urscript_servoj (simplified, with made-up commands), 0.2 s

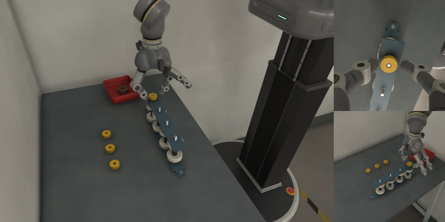R joints 31 53 30 118 -70 31 -148, 506 -40 122, 0 0 -100, -99 -14 0, 36, tips 0 -31 176, 30 122 159, 0 29 178, -30 125 157. Torso joints 951. Base. Camera 725 641 629, -29 -72 -63, -94 35 2
servoj([0.5492, 0.9200, 0.5151, 2.0650, -1.2297, 0.5327, -2.5915])
rq_move(194)
set_thumb([0.000, -0.031, 0.176])
set_index([0.030, 0.122, 0.159])
set_middle([0.000, 0.029, 0.178])
set_ring([-0.030, 0.125, 0.157])
set_torso([0.951])
set_base([0.000, 0.000, 0.0000])

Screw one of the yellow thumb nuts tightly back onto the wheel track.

servoj([0.5635, 0.9269, 0.5313, 2.0648, -1.2534, 0.5459, -2.7299])
set_index([0.030, 0.125, 0.157])
set_middle([0.000, 0.028, 0.178])
set_ring([-0.030, 0.124, 0.157])
set_base([0.000, 0.000, 0.0005])
